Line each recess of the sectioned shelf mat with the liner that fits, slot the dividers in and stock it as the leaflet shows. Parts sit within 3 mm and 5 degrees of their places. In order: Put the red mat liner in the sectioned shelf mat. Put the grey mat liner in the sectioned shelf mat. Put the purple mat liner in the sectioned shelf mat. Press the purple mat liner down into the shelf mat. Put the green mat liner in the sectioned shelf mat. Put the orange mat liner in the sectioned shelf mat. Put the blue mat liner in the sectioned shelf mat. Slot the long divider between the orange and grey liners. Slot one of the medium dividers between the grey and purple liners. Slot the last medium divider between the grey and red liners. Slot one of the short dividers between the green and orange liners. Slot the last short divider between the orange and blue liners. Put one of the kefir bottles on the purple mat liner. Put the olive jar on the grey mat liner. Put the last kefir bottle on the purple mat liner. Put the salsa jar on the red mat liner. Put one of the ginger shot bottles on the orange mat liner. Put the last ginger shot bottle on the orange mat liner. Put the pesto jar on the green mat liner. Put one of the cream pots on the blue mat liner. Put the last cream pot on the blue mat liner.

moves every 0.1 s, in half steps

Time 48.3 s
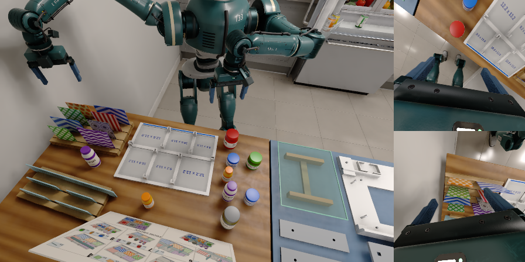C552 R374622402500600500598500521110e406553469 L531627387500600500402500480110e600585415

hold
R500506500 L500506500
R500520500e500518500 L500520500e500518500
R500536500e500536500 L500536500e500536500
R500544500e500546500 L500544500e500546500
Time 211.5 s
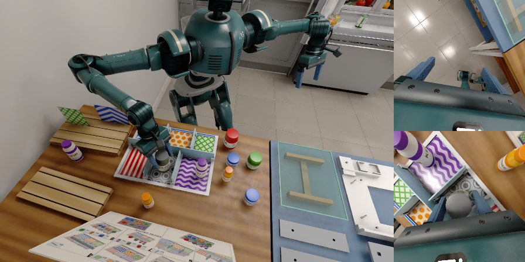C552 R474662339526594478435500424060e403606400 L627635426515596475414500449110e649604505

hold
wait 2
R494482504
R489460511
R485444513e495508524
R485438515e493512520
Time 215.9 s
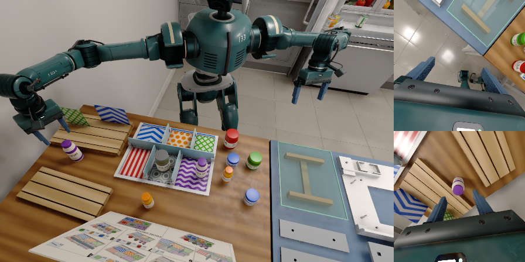C552 R383640350500600499434500425061e398604421 L616635397506596472403500478110e661604465

R501518502
R501538504500500500495
R500554506
R500558504
R501560502
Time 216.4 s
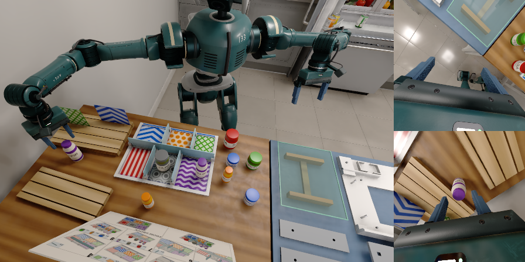C552 R383649350500600500434500425056e397605424 L616635397506596472403500478110e661604465

R500560500
R500552500
R500538500
R500520500
hold
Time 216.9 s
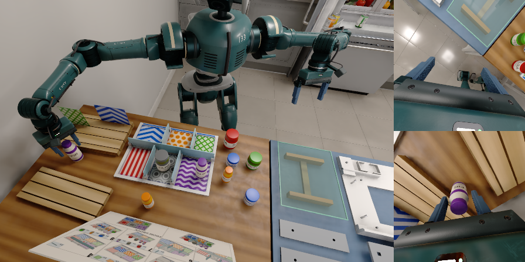C552 R383662350500600500434500425056e397605424 L616635397506596472403500478110e661604465

hold
R500498500500500500473
hold
R500500500
hold
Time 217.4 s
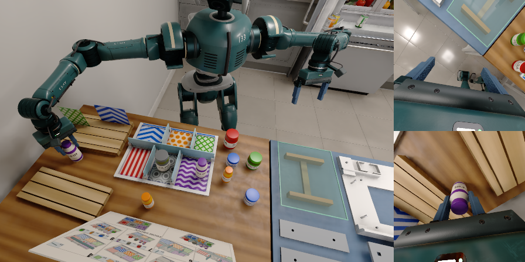C552 R383662350500600499434500425041e397605424 L616635397506596472403500478110e661604465

hold
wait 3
R500494500
R500486500
R500466500
R502452499
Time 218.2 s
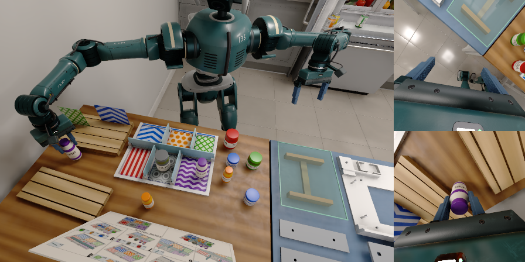C552 R383657350500600499434500425041e397605425 L616635397506596472403500478110e661604465

R510448498
R522456496
R548462492
R577468490
R600470487
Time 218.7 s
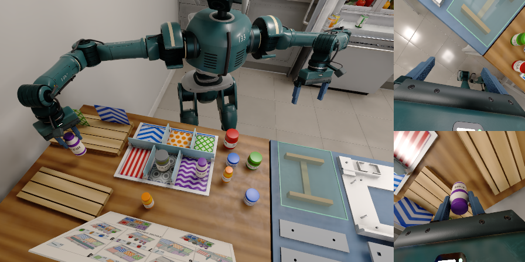C552 R393648349500600499434499425041e397605423 L616635397507596472403500478110e661604465

R608472486
R612474485
R612476485
R612476485
R612474485
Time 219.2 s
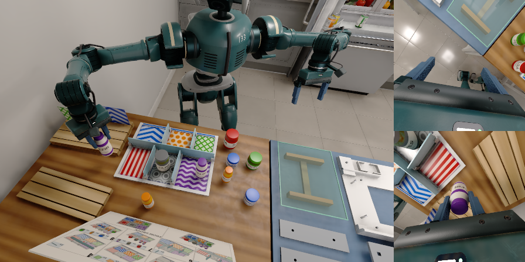C552 R424640345500600500434499425041e400605415 L616635397507596472403500478110e661604465

R612474485e525494443 Le498500501
R612474485e532494438
R612474485e536494437
R612476485e543496432
R609476484e549490432
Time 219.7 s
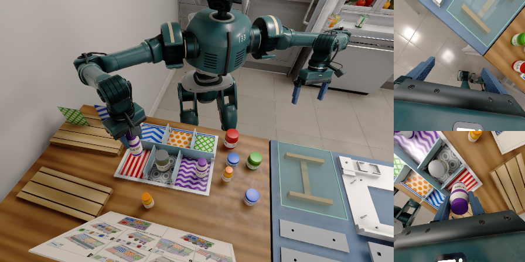C552 R451634341500600500434500425041e408604398 L616635397507596472403500478110e661604465

R612476485e555486432
R612476485e559470437
R610478486e560458445
R608484485498500501500e565462447
R604494486e566466453
